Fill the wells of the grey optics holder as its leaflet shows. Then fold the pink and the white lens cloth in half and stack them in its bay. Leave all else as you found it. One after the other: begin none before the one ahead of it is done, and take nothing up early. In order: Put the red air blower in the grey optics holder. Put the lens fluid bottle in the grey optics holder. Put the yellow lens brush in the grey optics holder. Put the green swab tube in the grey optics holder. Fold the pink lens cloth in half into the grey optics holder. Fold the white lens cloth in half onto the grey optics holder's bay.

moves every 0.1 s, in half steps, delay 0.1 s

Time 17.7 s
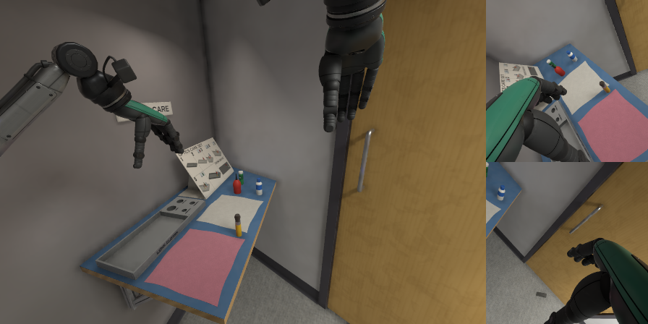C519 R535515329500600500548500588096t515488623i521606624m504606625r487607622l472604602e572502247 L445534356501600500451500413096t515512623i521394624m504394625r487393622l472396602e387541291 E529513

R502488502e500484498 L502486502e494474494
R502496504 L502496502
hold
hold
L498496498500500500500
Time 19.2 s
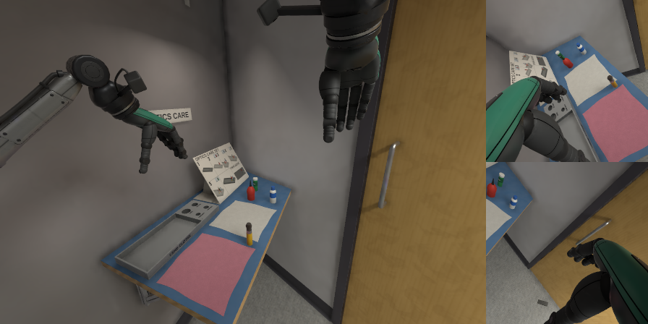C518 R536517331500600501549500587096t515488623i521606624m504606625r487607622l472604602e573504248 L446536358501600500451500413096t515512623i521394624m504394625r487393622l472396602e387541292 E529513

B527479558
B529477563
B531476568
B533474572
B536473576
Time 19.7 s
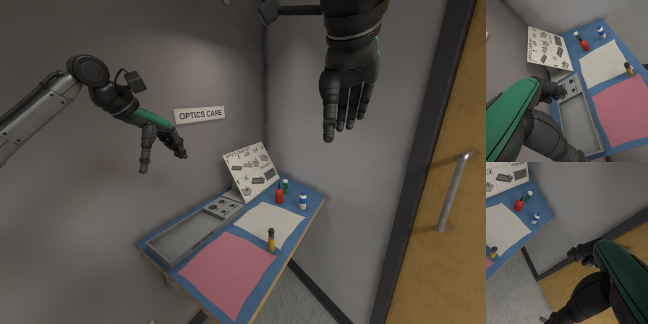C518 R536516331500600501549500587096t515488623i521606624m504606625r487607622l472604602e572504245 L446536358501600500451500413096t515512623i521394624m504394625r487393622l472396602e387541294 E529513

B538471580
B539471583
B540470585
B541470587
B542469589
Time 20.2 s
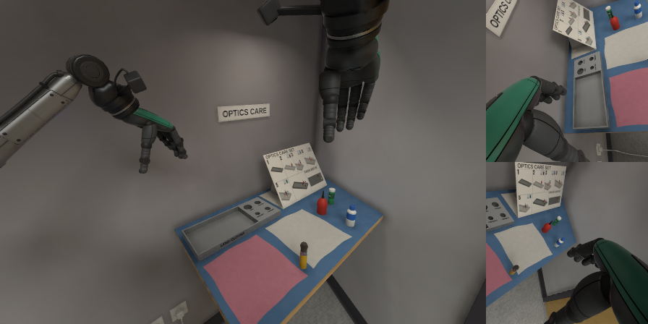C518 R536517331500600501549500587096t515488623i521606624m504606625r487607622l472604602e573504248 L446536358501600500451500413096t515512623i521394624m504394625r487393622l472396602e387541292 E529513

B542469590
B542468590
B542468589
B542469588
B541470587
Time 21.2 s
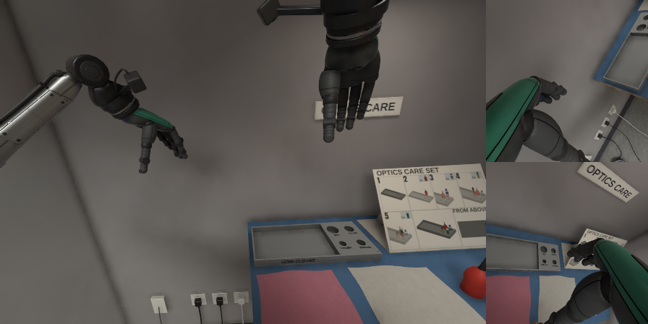C518 R536517331500600501549500587096t515488623i521606624m504606625r487607622l472604602e571504245 L446536358501600500451500413096t515512623i521394624m504394625r487393622l472396602e387541294 E529513

B532476567
B529478562
B526479557
B523481552
B521483545
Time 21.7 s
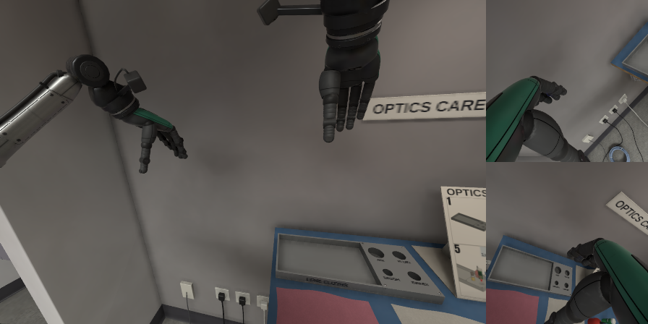C518 R536517331500600500549500587096t515488623i521606624m504606625r487607622l472604602e573503247 L446536358501600500451500413096t515512623i521394624m504394625r487393622l472396602e387541291 E529513

B518486539
B515488532
B512491526
B508493518
B505496511
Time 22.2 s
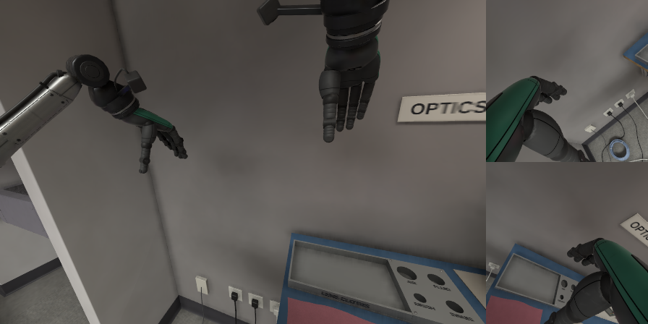C518 R536517331500600500549500587096t515488623i521606624m504606625r487607622l472604602e573503247 L446536358501600500451500413096t515512623i521394624m504394625r487393622l472396602e387541291 E529513

hold
hold
hold
hold
hold
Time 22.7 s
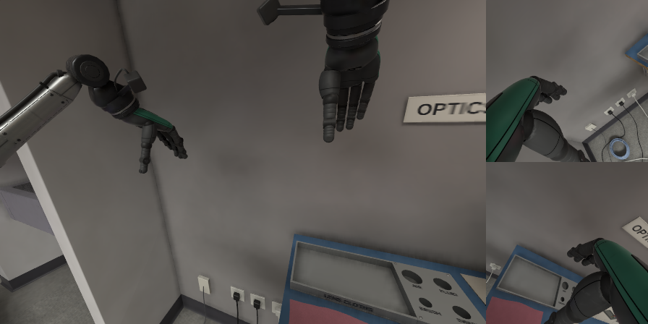C518 R536517331500600501549500587096t515488623i521606624m504606625r487607622l472604602e573504248 L446536358501600500451500413096t515512623i521394624m504394625r487393622l472396602e387541292 E529513

hold
E491505
E467518
E433536
E398554
E373567
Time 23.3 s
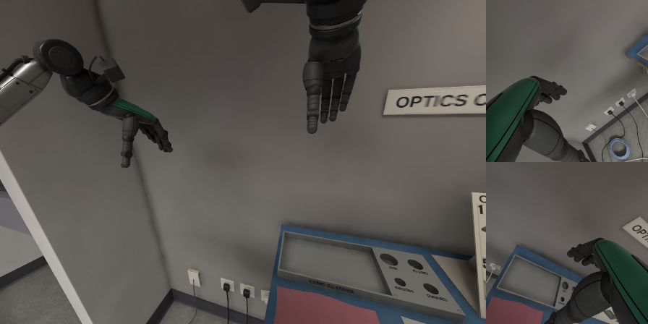C523 R520514335500600501535500594096t515488623i521606624m504606625r487607622l472604602e569501259 L426534349501600500465500406096t515512623i521394624m504394625r487393622l472396602e379539274 E521517

E362572
E368569
E389558
E424540
hold
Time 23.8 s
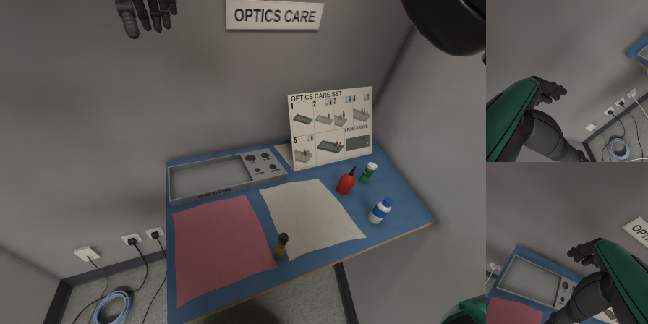C543 R449507328499600500471500596096t515488623i521606624m504606625r487607622l472604602e535494296 L367526281501600500529500404096t515512623i521394624m504394625r487393622l472396602e374531193 E483537

hold
hold
hold
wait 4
Ri501500500r500489501l500498501
Ri502500500m501500500r500458494l502476507
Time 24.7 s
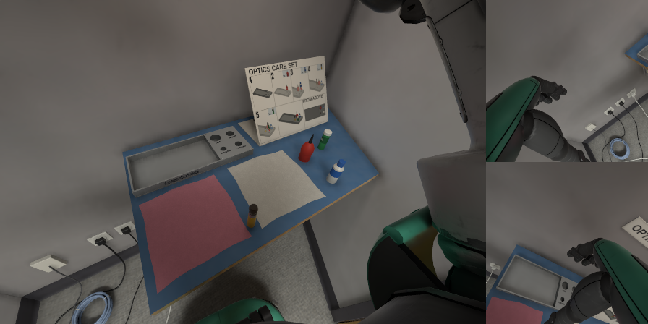C546 R439505323499600500462500592096t515488623i521606624m504606625r487606622l472604602e528492300 L362525269501600500538500408096t515512623i521394624m504394625r487393622l472396602e378530182 E477540

Rm502500500r502437467l506446496
Ri502500500m502500500r503449447l507439468
Rr502476456l505461455
Rr501496479l501489465
Rl500501483
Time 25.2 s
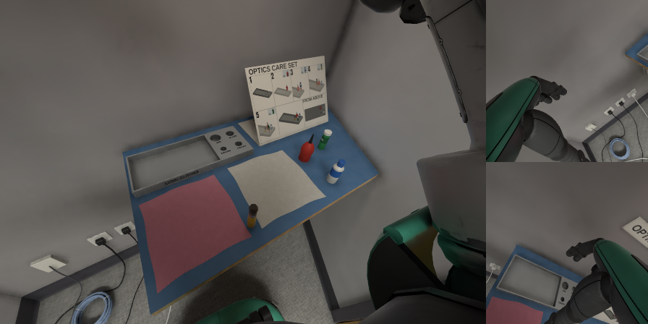C546 R439505323499600500462500592096t515488623i524605624m506606625r490540572l479538570e528492300 L362525269501600500538500408096t515512623i521394624m504394625r487393622l472396602e378530182 E477540

Ri500498501r500501495
R510506504t500506501i500491501m500494500r500501496l501500497 L510508506502502500500
R526518509500502500500t500511501i500487501m500488500 L523522515504504500500
R551532518500504500500t500508501m500488500 L541542526506506498500
R571544527500506500500t500506500i500497500m500495500 L560558537508508498500
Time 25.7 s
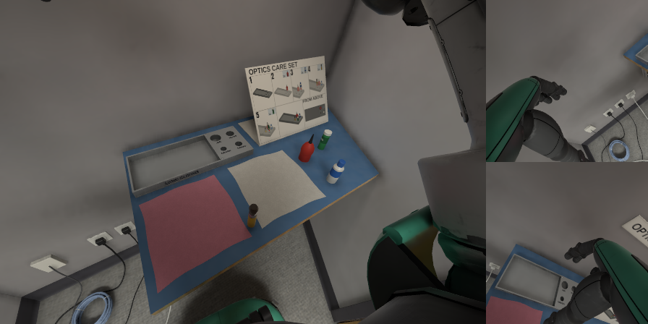C546 R443508324499600500463499593085t515496624i524594626m506598625r490540567l479539560e534494303 L365528271501600502536502407096t515512623i521394624m504394625r487393622l472396602e378533182 E477540

R584554532498506500500 L570568545508512498500
R588558532498506500500t500509501i500496500m500497500r500500499l500500499 L574572547510512496500
R590558532500506498500t500503500i500499500m500497500 L574574545512512495500
R588558532500506498500t500508501i500498500m500496500 L574576545512512495500
R587558530498506498500t500515500i499494501m500493500r500500497l500500498 L576574543512512495500
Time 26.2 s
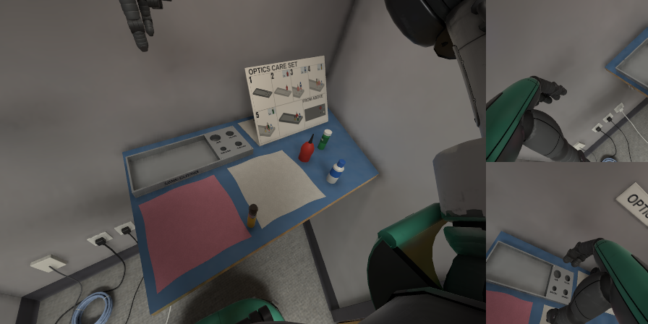C546 R466524334499600501468499595072t515504625i524591626m506592625r490540566l479539559e556503311 L384548285504599511526510404096t515512623i521394624m504394625r487393622l472396602e377540181 E477540

R588558532498506498500t500498500i500501500m501500500r500500501l500500501 L578574539510512496500
R590558532500506498500m500502500r500500501l500500501 L580574536512512495500
R590558532500506500500 L580576532512512495500
R590558532500508500500 L581576528512512495500
R588558532498508500500 L583576526512512495500
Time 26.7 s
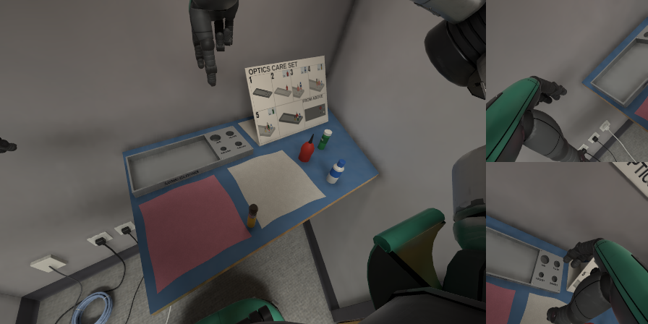C546 R486537343499600500473499596074t515503625i524592626m506592625r490540566l479539560e578514310 L402565295508598519518517403096t515512623i521394624m504394625r487393622l472396602e377538183 E477540

R588558532498506498500e573538471 L583576522512512495500e498438534
R588560532500506498500e569536465 L585576518512512495500e498432552
R588558532500506500500 L587576514510512496500e497440566
R588558532500506500500 L589576510510514496500e500464584
R590560532500506498500 L588576508512512495500
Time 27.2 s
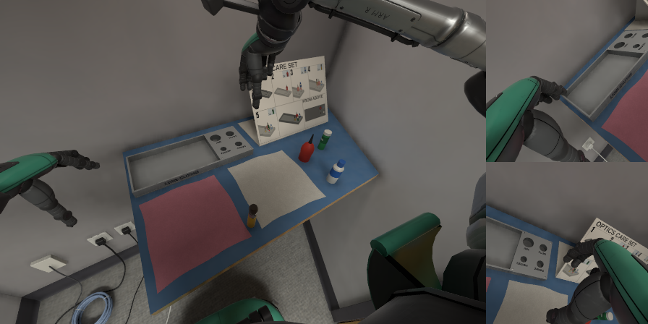C546 R510554353499600500479500598075t515502625i524592626m506592625r490540566l479539560e596525302 L425586302512596527507526404096t515512623i521394624m504394625r487393622l472396602e376523197 E477540

R588558532500508500500 L590574508512512495500
R588558532500508500500 L588572506512512495500e509514610
R588558532500506500500e525518473 L586570506512512495500e519510617
R588558532500506500500e536524456 L574560507510510496500e527512607
R590558532502506500500e523518473 L560548505508508496500e526514587
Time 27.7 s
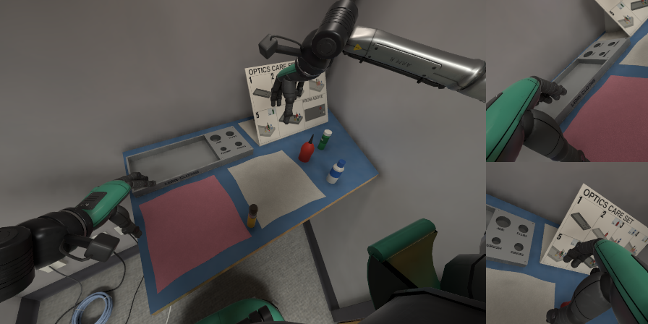C546 R530568362500600499484501599075t515502625i524592626m506592625r490540566l479539560e607533291 L445604304517593534498534406096t515512623i521394624m504394625r487393622l472396602e377526224 E477540

R589558530502508500500e528526459 L536530504506504498500e520510551
R587554530502506500500 Le509502524
R587558528500506500500
R583554530500506500500
R573548527500506500500
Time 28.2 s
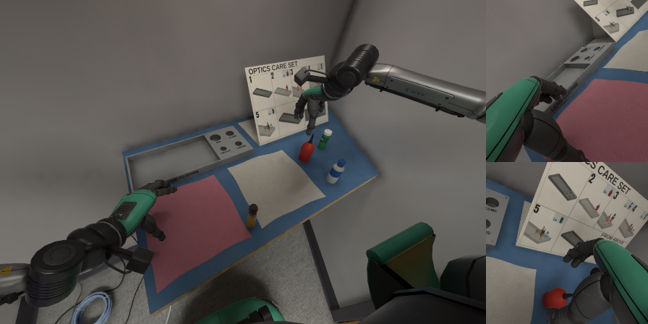C546 R553583371500600500490500599075t515502625i524592626m506592625r490540566l479539560e613537282 L451608305519591536496537407096t515512623i521394624m504394625r487393622l472396602e380526231 E477540

R557538521502506500500 L500500500
R535522512
R514508505
hold
hold
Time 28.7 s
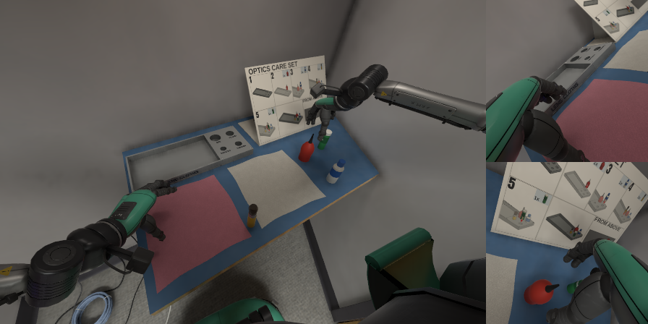C546 R563590376500600500493500600075t515502625i524592626m506592625r490540566l479539560e614538281 L451608305519591536496537407096t515512623i521394624m504394625r487393622l472396602e380526231 E477540

hold
hold
hold
R498498500
hold
hold
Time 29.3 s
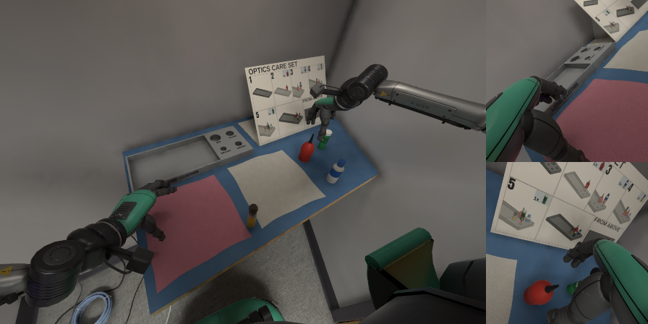C546 R563589376500600500493500600075t515502625i524592626m506592625r490540566l479539560e614538281 L451608305519591536496537407096t515512623i521394624m504394625r487393622l472396602e380526231 E477540

R500502500t500499500i500501500m500499500
R500514500t500504500i500495500m500495500
R502530502498500500500t500509500i500491500
R502552502m500495500
R500566500t500503500i500497500m500495500
R500570498t500498500i500501500m500499500
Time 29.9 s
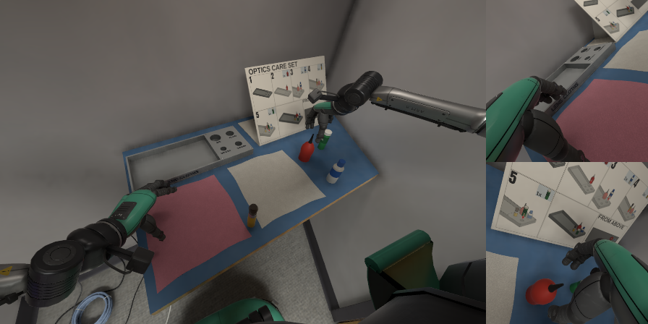C546 R563597376500600499493501600060t515510625i524584626m506586625r490540566l479539560e613539282 L451608305519591536496537407096t515512623i521394624m504394625r487393622l472396602e380526231 E477540

R502564498t500502500i500498500m500498500r500500499l500500499
R502552498t500500499i500499500m500498500r499500500l501500500
R500536500i500500499m500499500r499500500
R500518500t500505500i500497500m500496500r500500499l500500499
Rt500501500i500499500m500499500r501500500l500500501
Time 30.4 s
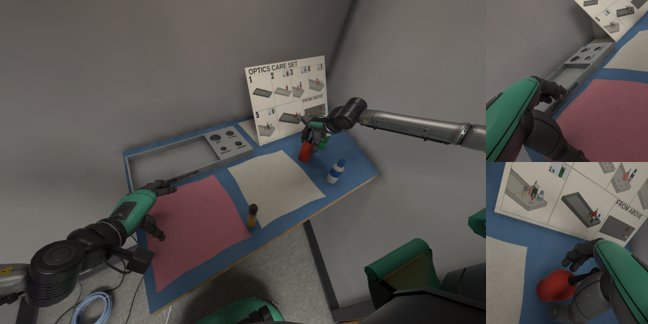C546 R563611376500600499493501600059t515509624i524583625m506583625r489540566l479539559e612540284 L451608305519591536496537407096t515512623i521394624m504394625r487393622l472396602e380526231 E477540

hold
Rt500502500i500498500m500497500r500500501l500500501
Rt500505500i500495500m500495500
hold
Rt500504500i500495500m500495500
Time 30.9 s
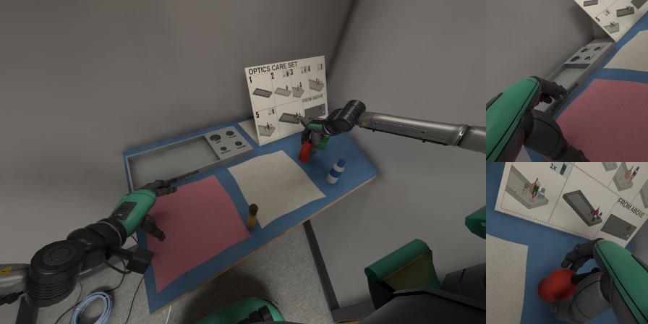C546 R563611376500600500493500600047t515516624i524577626m506578625r490540566l478539560e612540284 L451608305519591536496537407096t515512623i521394624m504394625r487393622l472396602e380526231 E477540

Rt500504500i500495500m500495500
Rt500504500
Rt500501500i500499500m500499500
Rt500505499i500498499m500498499r500500499l501500498
Rt500507499i499497499m500497499r500500497l501500497
Rt500508499i499496499m500495499
Rr500500497l501500497
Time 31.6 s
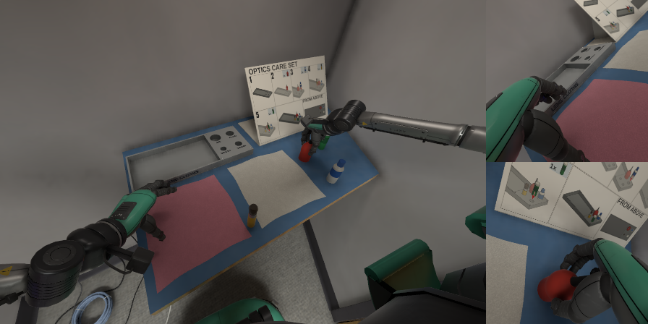C546 R563611376500600500493500600042t515518624i524574625m506575625r490540564l479539558e612540284 L451608305519591536496537407096t515512623i521394624m504394625r487393622l472396602e380526231 E477540

Ri500496500r500500497
Rl500500498
R498496500r500500497l500500498
R494478500500498500500
R484460505500496500500r500501498l500501498
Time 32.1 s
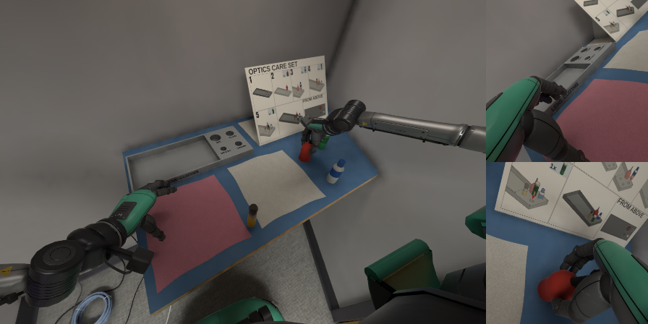C546 R562609376500600500493500600040t515518624i524573625m506574625r490540560l479539554e612540284 L451608305519591536496537407096t515512623i521394624m504394625r487393622l472396602e380526231 E477540

R454454512500492500500
R421460520500486500500
R397470525500480500500m500497499r500501499l500501499
R391480527500480500500e455488564
R389484527500480500500e449486564
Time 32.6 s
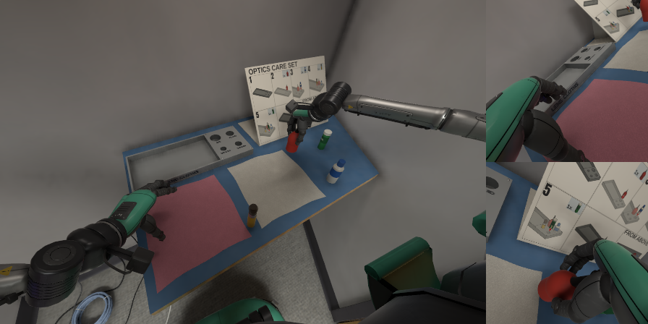C546 R540601380500600499478501598040t515518624i524573625m506574625r490541558l478541552e605538294 L451609305519591536496537407096t515512623i521394624m504394625r487393622l472396602e380526231 E477540

R389482527502480500500t501506499r499501499e443484563
R389484525500478500500e439492561
R389484525500478500500e434492557
R389486525500478500500
R387480527502480502500
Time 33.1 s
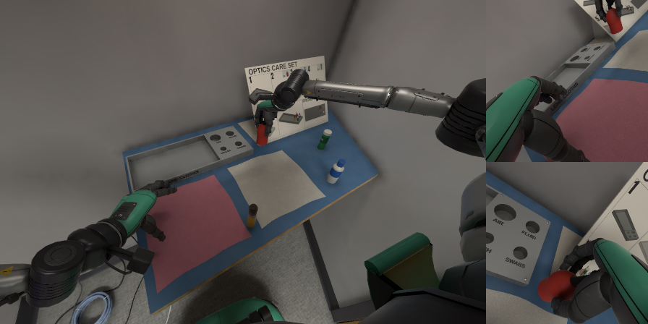C546 R511596386501600499460501592040t515519624i524573625m506574625r490542557l478541552e588535309 L451609305519591536496537407096t515512623i521394624m504394625r487393622l472396602e380526231 E477540

R389484527502480502500
R389484527502480500500
R389484527502478500500
R391486527502480500500
R403502522500482500500
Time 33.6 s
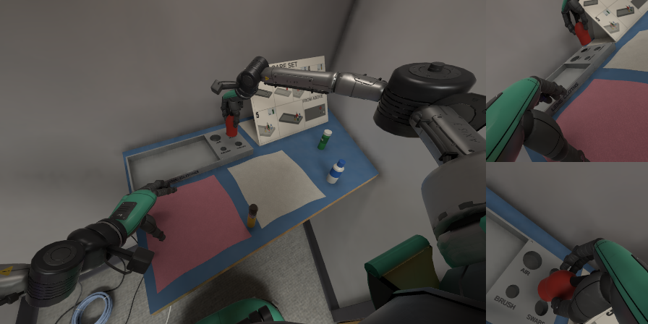C546 R485593391501600500445501584040t515519624i524573625m506573625r490542557l478541552e564536318 L451609305519591536496537407096t515512623i521394624m504394625r487393622l472396602e380526231 E477540

R419522518500486502500
R452540512502490502500
R480544507
R500530502
hold
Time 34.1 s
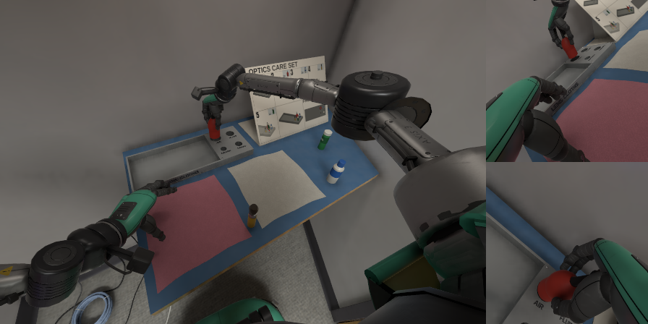C546 R473601393500600500439500579040t516519624i524573625m506573625r490542557l478541552e552541320 L451609305519591536496537407096t515512623i521394624m504394625r487393622l472396602e380526231 E477540

R502500500
hold
hold
R498496502496500498500
R498494504492500496500
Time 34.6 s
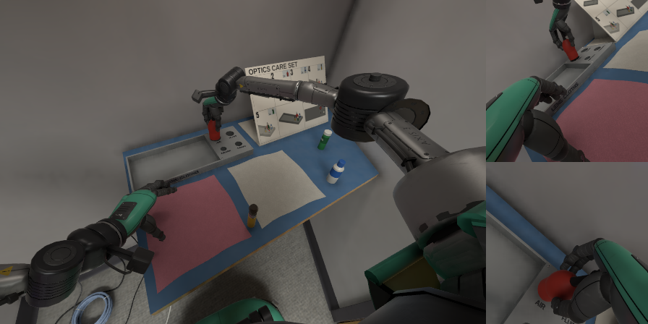C546 R473601393501600498439502579040t516519624i524573625m506573625r490542557l478541552e552541320 L451609305519591536496537407096t515512623i521394624m504394625r487393622l472396602e380526231 E477540

R496494502
hold
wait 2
R502498500
hold
R502498498
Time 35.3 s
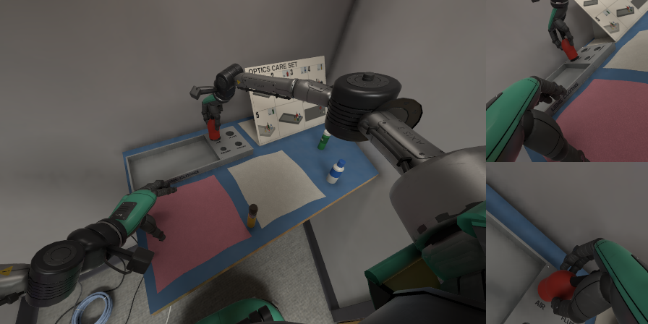C546 R472601393502600496439504579040t516519624i524573625m506573625r490542557l478541552e549541320 L451609305519591536496537407096t515512623i521394624m504394625r487393622l472396602e380526231 E477540

hold
R502498500498500500500
hold
hold
R500498498502500500500
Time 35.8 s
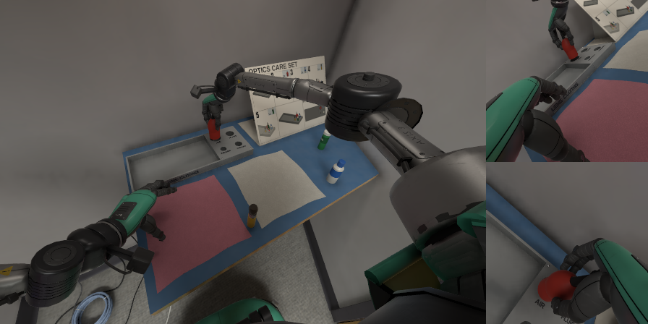C546 R473601393502600496439505579040t516519624i524573625m506573625r490542557l478541552e549541320 L451609305519591536496537407096t515512623i521394624m504394625r487393622l472396602e380526231 E477540

R498498496
hold
hold
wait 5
R500500506
R503504512
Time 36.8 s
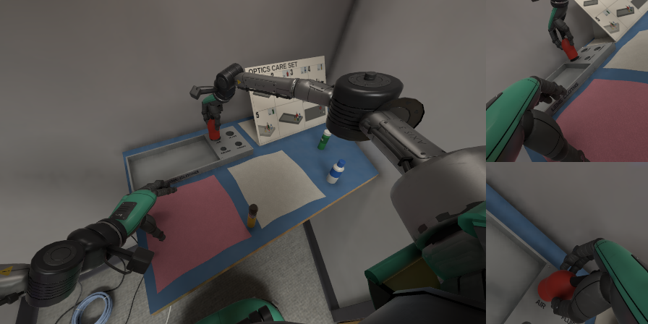C546 R472600393502600496439504579040t516519624i524573625m506573625r490542557l478541552e549541320 L451609305519591536496537407096t515512623i521394624m504394625r487393622l472396602e380526231 E477540

R504508510
R502512506
R502510502
R500510498
R500512498
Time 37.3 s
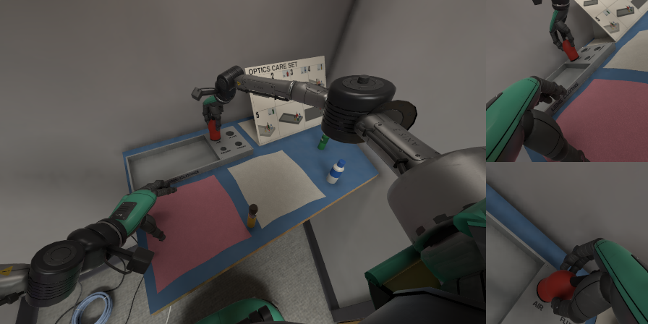C546 R473603395502600496439504579040t516519624i524573625m506573625r490542557l478541552e548542320 L451609305519591536496537407096t515512623i521394624m504394625r487393622l472396602e380526231 E477540

R500518498
R500520500
R500524500
R500524500
R500520500
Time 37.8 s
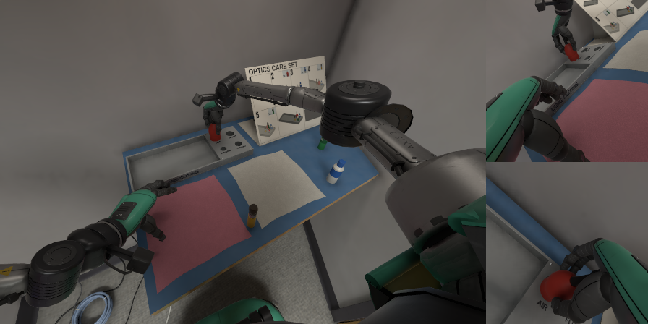C546 R473609395502600496439504579040t515518624i524573625m506573625r490542557l478541552e547545319 L451609305519591536496537407096t515512623i521394624m504394625r487393622l472396602e380526231 E477540

R500510500
hold
hold
Rt500503500i500499500m500499500
Rt500499500i500499500m500499500
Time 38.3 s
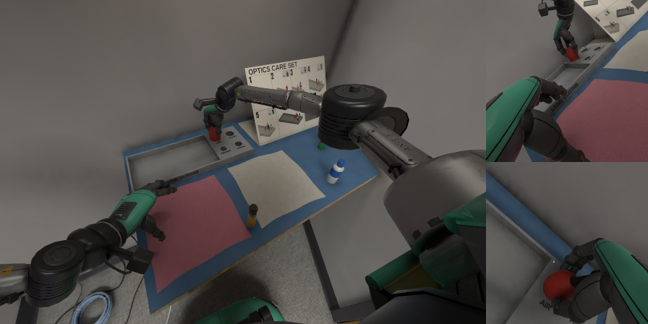C546 R473610395502600496439504579040t515518624i524573625m506573625r490542557l478541552e547545319 L451609305519591536496537407096t515512623i521394624m504394625r487393622l472396602e380526231 E477540

Ri500501500m500501500
Rt500499500i500502500m500502500
Rt500498500i500503500m500503500
Rt500497500i500503500m500503500
Rt500492500i500509500m500508500r500499502l500499502
Rt500494500r500499504l501498503
